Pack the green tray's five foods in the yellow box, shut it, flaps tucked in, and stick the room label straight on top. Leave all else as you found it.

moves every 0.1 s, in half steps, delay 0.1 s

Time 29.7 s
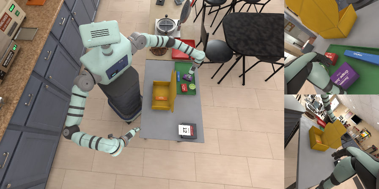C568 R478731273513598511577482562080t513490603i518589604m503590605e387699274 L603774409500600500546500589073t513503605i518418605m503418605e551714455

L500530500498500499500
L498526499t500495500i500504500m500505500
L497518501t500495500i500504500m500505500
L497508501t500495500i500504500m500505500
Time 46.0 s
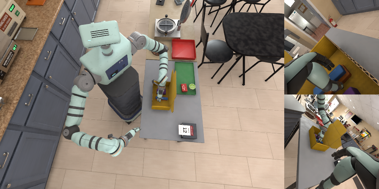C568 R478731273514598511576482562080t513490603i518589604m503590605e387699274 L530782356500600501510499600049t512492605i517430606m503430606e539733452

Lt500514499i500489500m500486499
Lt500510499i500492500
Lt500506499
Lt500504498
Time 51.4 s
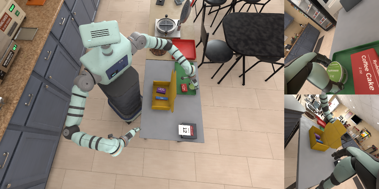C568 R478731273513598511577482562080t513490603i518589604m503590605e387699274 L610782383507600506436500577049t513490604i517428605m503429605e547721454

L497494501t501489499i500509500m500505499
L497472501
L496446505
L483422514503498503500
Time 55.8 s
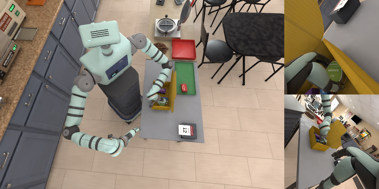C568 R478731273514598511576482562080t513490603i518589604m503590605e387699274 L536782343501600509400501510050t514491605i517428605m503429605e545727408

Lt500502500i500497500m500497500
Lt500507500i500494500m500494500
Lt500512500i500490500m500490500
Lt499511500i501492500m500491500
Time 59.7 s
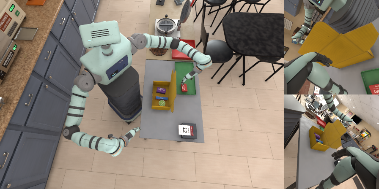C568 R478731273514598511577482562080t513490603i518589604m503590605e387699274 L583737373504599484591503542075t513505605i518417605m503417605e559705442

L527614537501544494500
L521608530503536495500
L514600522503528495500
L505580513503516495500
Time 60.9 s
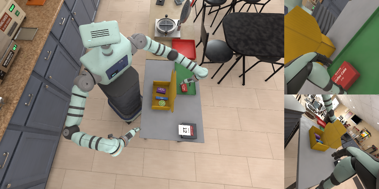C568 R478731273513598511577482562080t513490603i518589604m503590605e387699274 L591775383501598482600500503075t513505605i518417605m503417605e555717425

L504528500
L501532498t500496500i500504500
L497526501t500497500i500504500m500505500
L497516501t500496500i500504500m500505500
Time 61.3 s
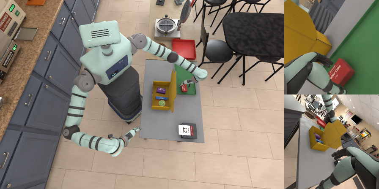C568 R478731273513598511577482562080t513490603i518589604m503590605e387699274 L592782382501598483600500502066t513500605i517422605m503422605e554717420

L498508504i500504500m500505500
L497502503t500497500i500504500m500505500
Lt500497500i500504500m500505500
Lt500497500i500504500m500505500
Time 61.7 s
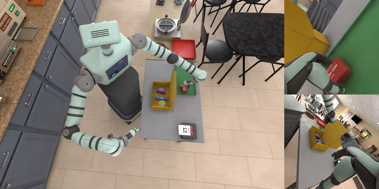C568 R478731273514598511577482562080t513490603i518589604m503590605e387699274 L592784382501599483600499502057t513497605i517427605m503428606e554717417

Lt500497500i500504500m500505500
Lt500497500i500505500m500505500
Lt500497500i500505500m500505500
Lt500497500i500505500m500506500
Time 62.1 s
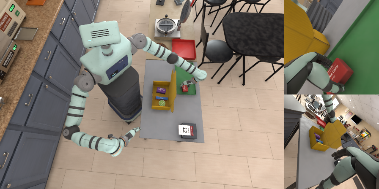C568 R478731273514598511577482562080t513490603i518589604m503590605e387699274 L592784382501599483600499502049t513494605i517432606m503433606e554717417

Lt500499500i500501500m500501500
Lt500495500i500502500m500501499
Lt500490499i500504499m500502498
Lt500488499i500506499m500503499
Lt500488499i500507499m500505499
Li500508499m500506499
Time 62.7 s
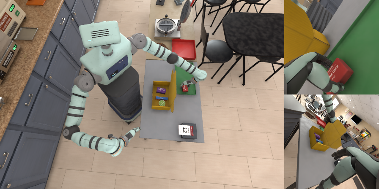C568 R478731273513598511577482562080t513490603i518589604m503590605e387699274 L592784382501599483600499502045t513492605i517434605m503434605e554717417

hold
hold
L495494502
hold
hold
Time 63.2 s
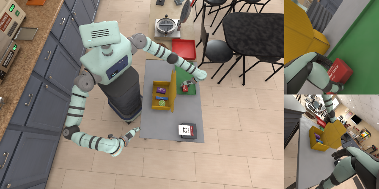C568 R478731273513598511577482562080t513490603i518589604m503590605e387699274 L592784382501599483600499502044t513492605i517435605m503436605e554717417

hold
L493480510500498500500
L487464523499494502500
L475464554497484503500
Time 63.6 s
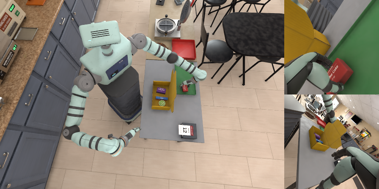C568 R478731273513598511577482562080t513490603i518589604m503590605e387699274 L592782383501599483600499503044t513492605i517435605m503436605e554718420

L459470584496474505500e473528635
L447474601495470506500e460520644
L440478605496468509500
L432478599496464509500
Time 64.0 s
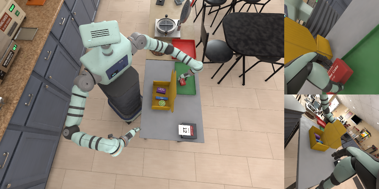C568 R478731273514598511576482562080t513490603i518589604m503590605e387699274 L584776399502598481598502519044t513492605i517435605m503436605e548723449

L424474588497458507500
L409470568497452505500e405494619
L397464541499448506500e396496602
L395458504504446506500e403498576
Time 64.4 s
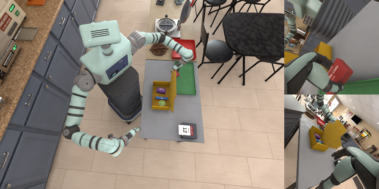C568 R478731273513598511576482562080t513490603i518589604m503590605e387699274 L568771417504598480587506548044t513492605i518435605m503436605e531721478

L400456469506446505500
L415456436505448503500
L432458413505450503500
L450464398505454504500e517526473
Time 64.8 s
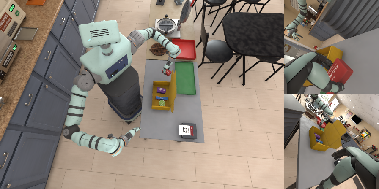C568 R478731274514598511577482562080t513490603i518589604m503590605e387699274 L547762412509599487562505579044t513492605i518435605m503436605e514721490

L463474390504456502500e537540449
L473494388502454496500e536554431
L478512391501454494500e523568416
L485534414499462493500
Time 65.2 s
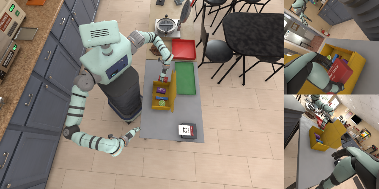C568 R478731273513598511577483562080t513490603i518589604m503590605e387699274 L538758389512599495531501595044t513492605i518435605m503436605e521729481

L491552443499472493500
L494558471500484496500
L496554489499494497500
L499542497
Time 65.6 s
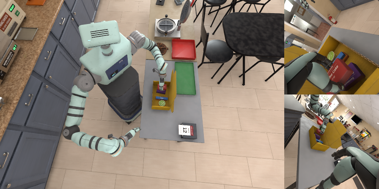C568 R478731273514598511576482562080t513490603i518589604m503590605e387699274 L536769376517599499510499599044t513492605i518435605m503436605e516741468

L500528500
L499514502
hold
hold
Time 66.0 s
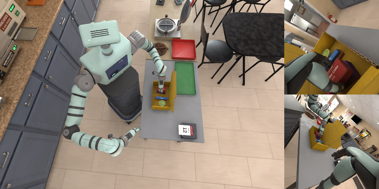C568 R478731273514598511577482562080t513490603i518589604m503590605e387699274 L536776375517599498510500600044t513492605i518435605m503436605e513743468

hold
hold
L502498501
L504498502
L502498501
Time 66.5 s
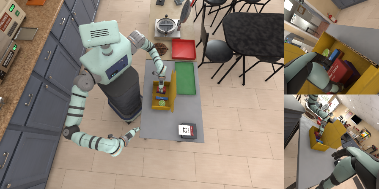C568 R478731273514598511577482562080t513490603i518589604m503590605e387699274 L536776375517598499510500600044t513492605i518435605m503436605e513743468

hold
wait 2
Rt500505501i500495501m500494500 Lt501494500i500504500m500502500
R498496504t500511501i500489501m500489500 Lt500501500i500501500m500501500
Rt500511501i500488501m500488500 Li500499500m500499500
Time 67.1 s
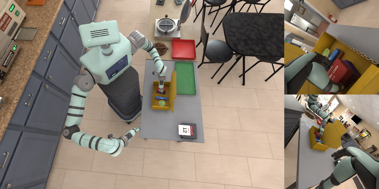C568 R478731273514598511576482562076t513495604i518583605m503584605e387699274 L536776375517598499510500600045t513492605i518435605m503435605e513743468

R498498504t500512500i500489500m500488500 L499494502t500501500i500498500m500498500
R497498505t500511500i500489500m500488500 L499472502t500501500i500497500m500497500e508500497
R497496505t500504500i500498500m500498500 L499446497t500502500i500497500m500497500e521496492
Rt501519498i500488499m500493499 L493428472496496500500t500507500i500491500m500491500
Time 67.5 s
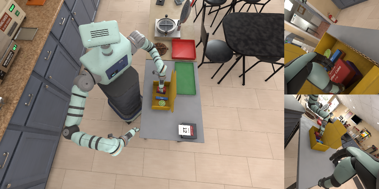C568 R477731274513598511577482562052t513507605i518571606m503571605e387699274 L536772375517598498510500600049t513494605i518432605m503433605e513743468

R498496504t500504500i500497500m500497500 L489418444493494501500t500504500
R498498504t501514498i500491499m500493499 L485418418491492505500t500502500
R498498504t500495500i500502500m500499500 L484424402489492506500t500499500m500497500e550514387
L484426396488494508500e543508379
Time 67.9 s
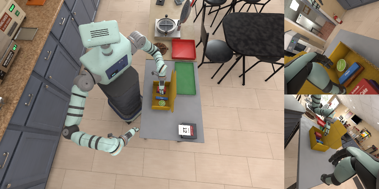C568 R477731274513598511577483562035t513518604i518564605m504566605e387699274 L534756361516599494505505600061t513499605i518424605m503425605e523744455

R497496503t499493501 L484424396489496510500e542494376
L487424399490498513500e538480381
R497496505 L488424402489500515500e531474386
L490432416489502515500
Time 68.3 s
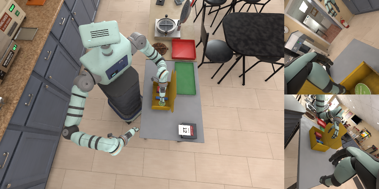C568 R477731275514598511577482562043t513511605i518567605m504567605e386699274 L531740338508599487501513599061t513498605i518424605m503424605e533743428

L495446436491502514500
L496468465494502508500
L498488490
hold
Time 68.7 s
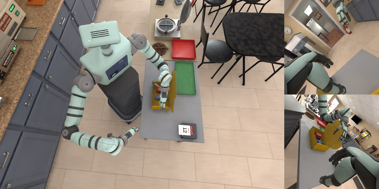C568 R477731275514598511577482562043t513511605i518567605m504567605e386699274 L529731325500599483501517599061t513498605i518424605m503424605e537737413

hold
hold
hold
R500496504 L501498503
R500494504 L500498504
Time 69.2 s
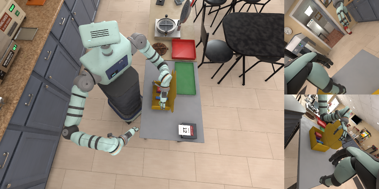C568 R477731275514598511577482562043t513511605i518567605m504567605e386699274 L529731325500598482501518598061t513498605i518424605m503424605e536737413

L500498504
hold
hold
B499499503
B497496511
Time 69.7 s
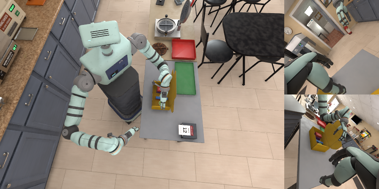C568 R477730275514598511577482562043t513511605i518567605m504567605e386699274 L529731326500598482501518598061t513498605i518424605m503424605e536737413

R498496504 B494490523
B491485536
B488481547
B485477556
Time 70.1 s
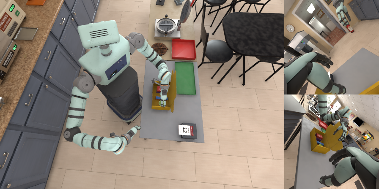C568 R481730277513598512572483567043t513511605i518567605m504567605e389699270 L530731331501598482495518598061t513498605i518424605m503424605e531737418

B483473564
B482471570
B481469574
B481468576
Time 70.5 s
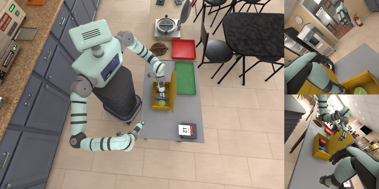C568 R491730286510598515556482581043t513511605i518567605m504567605e405699258 L527731349505598483474518595061t513498605i518424605m503424605e506737436

B481468576
B482469573
B483471569
B484474563
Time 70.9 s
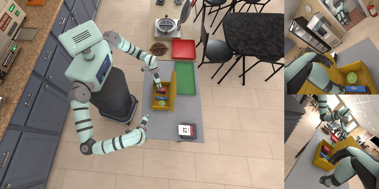C568 R498730295507598516539482591043t513511605i518567605m504567605e418699252 L521731364508598484455518588061t513498605i518424605m503424605e486737445

B486478554
B488482544
B491486533
B494491522
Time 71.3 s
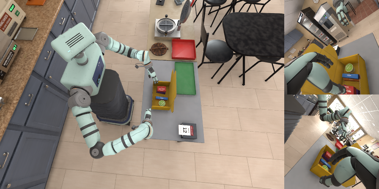C568 R503730304504598517523482596043t513511605i518567605m504567605e432699248 L514731376511598486441518579061t513498605i518424605m503424605e466737450

B498496510
hold
hold
hold
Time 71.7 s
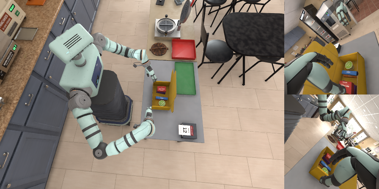C568 R504730307503598517519482597043t513511605i518567605m504567605e435699248 L512731379511598486438518576061t513498605i518424605m503424605e461737450

hold
hold
hold
hold
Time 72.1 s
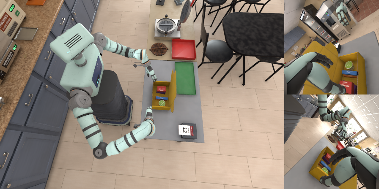C568 R504730307503598517519482597043t513511605i518567605m504567605e435699247 L512731379511598486438518576061t513498605i518424605m503424605e461737450

hold
R512494508497494497500 L513494515504514495500t500496500i500505500m500505500
R525492512495486491500 L527492528509528491500
R540490519492480485500 L541490539511540485500t500496500m500505500
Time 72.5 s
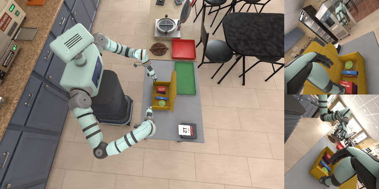C568 R505730307504599517517483597043t513511605i518567605m504567605e436699248 L513730380512598487441517579060t513497605i518425605m503425605e462736451

R553488523489474482500 L552488549515548483500t500496500i500505500m500505500e524468520
R562486524487470481500 L557486553516552481500t500496500e529464513
R563486525486470478500 L557486553516554481500t500496500e532460508
R563486527487470476500 L557486553516554481500e533456504
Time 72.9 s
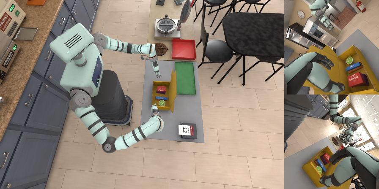C568 R517728311513599511496489599043t513511605i518567605m504567605e449699256 L524729389520598492474514596048t513492605i518431605m503431606e467729456

R561486526487468476500 L553486551516556479500t500493499i500504499m500503499e537454497
R558490527487468476500 L550488541518556480500t499500500i500501500m500501500
R558494531487468476500 L547492526518554480500t499500500i500499500
R561500535487468476500 L551496508518552480500m500499500
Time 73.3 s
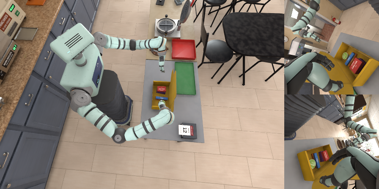C568 R532726316527596507471501596043t513511605i518567605m504567605e462697269 L537726400531595492517503599041t513487604i518434605m503433605e475719456

R561504539486470478500 L557500491516552479500
R552508540486472478500 L556506471516554479500
R541508535488474479500 L549510457517550482500
R530506525492482485500 L537506458514540484500
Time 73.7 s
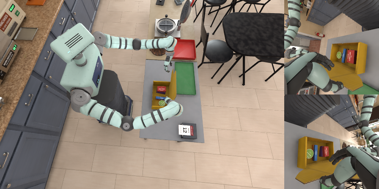C568 R545728325541591506451517586043t513511605i518567605m504567605e472693285 L550727398541591488554487583044t512489605i518432605m503433605e484708445

R518502517493488490500 L521502468510528489500
R507498510496494494500 L508500484506514492500
hold
hold
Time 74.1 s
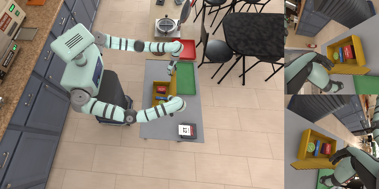C568 R551729329547588506444525579043t513511605i518567605m504567605e475691294 L557729391545588485570476568044t512489605i518432605m503433605e488700434

hold
hold
hold
R494496499 L495496497
R492496498
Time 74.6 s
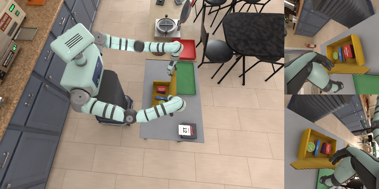C568 R551729329547588506444525579043t513511605i518567605m504567605e475691293 L557729391546588485569475568044t512489605i518432605m503433605e488700434

L494496499
hold
hold
hold
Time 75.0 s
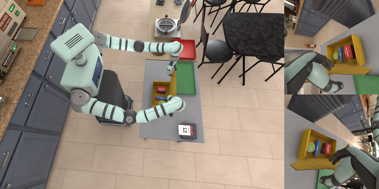C568 R551729328547588506444525579043t513511605i518567605m504567605e475691293 L556729391546588486569475568044t512489605i518432605m503433605e488700434

R498518499503502499500 L497516501499498502500
R500538500504504500500 L497536501497496501500
R497542501506510501500 L496542500495490502500
R493536501508518502500 L493536501490482502500
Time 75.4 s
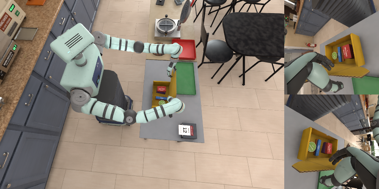C568 R551734328547588507446523581043t513511605i518567605m504567605e475694293 L557734391545588485568477570044t512489605i518432605m503433605e487702434

R488518501516530503500 L488520501484470506500
R485500504523542506500 L485502500480458510500
R483492503525548507500 L483492499477452511500
R484492506525550507500 L482490496475450511500
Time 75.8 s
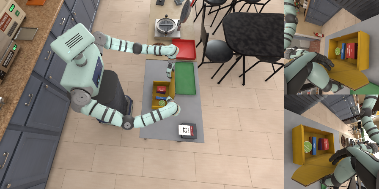C568 R549738329546589506469510594044t512511605i518567605m504568605e470701287 L555738391543589486548490587044t512489605i518432605m503433605e483712438

R483492508526548505500t501500500 L482490496475452511500t501500500e468552516
R482490509525544503500e469524462 L482492496477456507500e467550509
R485492508519536502500t504501500 L484492492482464505500t503499500
R489492506513524501500 L487492494488474503500t504499500
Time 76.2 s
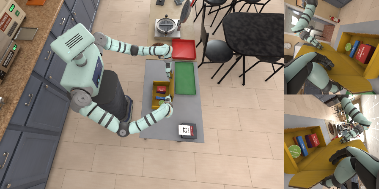C568 R546737331544589506502492600045t510510604i518567605m505568605e463708277 L551737390542589486516508598045t510490604i518432605m504433605e476723443

R492496503506512501500t505502500m498500501
R497496503503504499500 L497498501497496501500t505498500
R499498502t505501500 Lm499499501
Rt505501500m498501500 Lt505498500
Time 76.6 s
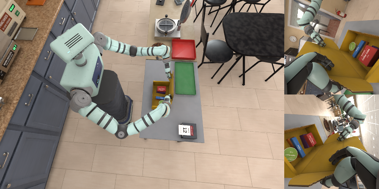C568 R545737331544589506510488599044t511511604i518567605m504567606e460709274 L550737390542590486507513599044t511490604i518432605m504433605e474726444

Rt505501500
Rt505501500 Lt505498500
R494494504503506499500t502501500i500496500m499495500 L492496498498496499500t502499500i500505500m499505500
R485496508506514501500t501500500i500495500m500495500 L485496493496488500500t501500500
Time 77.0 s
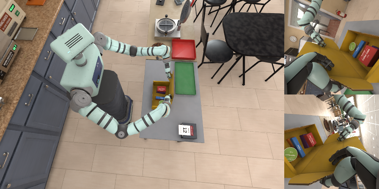C568 R545737331545589507510487599044t512511604i518567605m503567605e460709274 L550737390542590485507513599044t513489604i518432605m504433606e474726444

R481496513510518502500i500495500m500495500 L479496488493482501500i500505500m500506499
R483496514510518502500i500495500m500494500 L479498488491482500500t501499500i500505500m500506499
R483498517509518500500t502501500i500495500m500494500 L480498486491484500500t501499500i500505500m500505500
R483500518508516497500i500495500m500495500 L480500486493484501500i500505500m500504500
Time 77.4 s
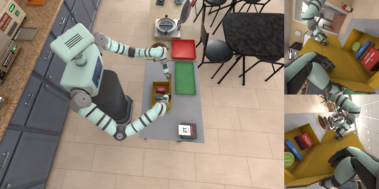C568 R542737334544589507523482596041t511507604i518561605m504560606e458711272 L547737388543589486495518598041t511493604i518439605m504440605e470730445

R483500517505512498500t502502500i500495500m500494500 L483500485494488499500t501498500i500505500m500504500
R488500516503508499500i500495500m500495500 L484500486495492497500i500505500m500505500
R491500515503504499500t502503501i500495500m500494500 L488500488t502497500i500505500
R491500514502502496500i500495500m500494500 L490500489498498499500i500505500m500505500
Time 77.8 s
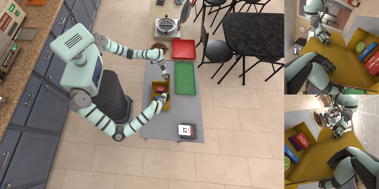C568 R540738337546589506530478593037t511504604i518555605m504553606e455714271 L544737385545588486488522597038t511496604i518445605m504446605e466735444

R492500512500500496500t502503501i500495500m500494500 L492502490499500497500i500505500m500505500
R491502509500500496500t502502500i500495500m500494500 L493502492500500496500i500505500m500505500
R493502506500498496500t502501500i500495500m500494500 L493502497500500496500i500505500m500505500
R496500505498498495500i500494500m500495500 L495500497500502496500i500505500m500505500
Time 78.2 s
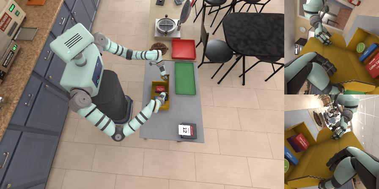C568 R538738339549587506530477593033t510502604i518549606m504546606e454715271 L542738383547587486488523597032t511495604i518451605m504451605e465736443

R497500503498498495500i500494500 L496500498500504496500i500506500m500505500
R497500501t503505500i500498499m500499499 L497500501t501495501i500504500m500501500
R498500499t503511500i500497497m500498498 Lt502490500i500503498m500500499
R498500499t503516500i499494496m500497498 Lt502484499i500505496m500501498
